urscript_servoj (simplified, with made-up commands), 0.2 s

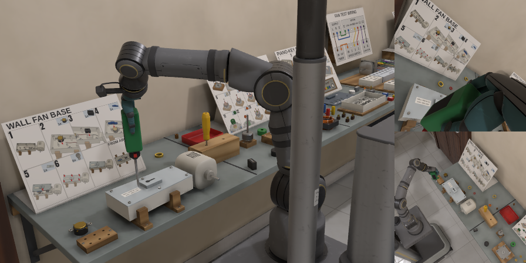R joints -88 7 -53 82 -28 79 67, 434 193 325, 0 0 -100, 87 -49 0, 36, tips 13 15 105, 19 63 105, 3 63 106. Torso joints 458. Base. Camera -455 760 703, 70 -62 -36, -68 -73 -5
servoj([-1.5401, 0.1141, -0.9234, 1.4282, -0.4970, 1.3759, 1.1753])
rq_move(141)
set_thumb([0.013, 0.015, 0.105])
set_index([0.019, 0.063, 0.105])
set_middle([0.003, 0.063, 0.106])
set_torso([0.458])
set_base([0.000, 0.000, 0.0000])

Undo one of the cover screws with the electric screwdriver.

servoj([-1.3988, 0.1289, -0.9522, 1.4481, -0.3885, 1.1908, 0.9074])
rq_move(188)
set_thumb([0.016, 0.048, 0.094])
set_index([0.017, 0.041, 0.099])
set_middle([0.003, 0.051, 0.102])
